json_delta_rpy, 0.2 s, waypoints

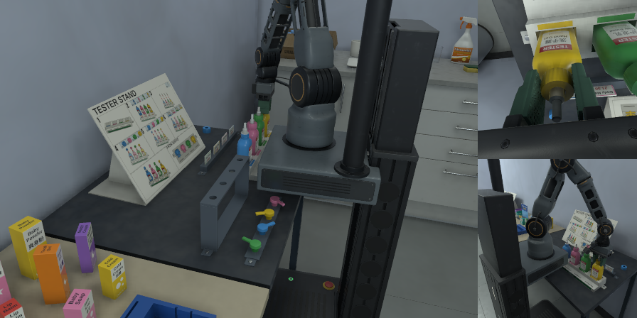R 238 -266 140, 0 0 -100, 0 100 0, 32. Base. Camera 29 1121 609, 19 -88 -44, -97 -22 2

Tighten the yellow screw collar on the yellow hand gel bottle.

{"arm": {"position": {"x": 1.2, "y": -0.7, "z": -0.1}, "rotation": {"roll": 0.0, "pitch": 0.0, "yaw": -0.4}, "grip": 0.52}}
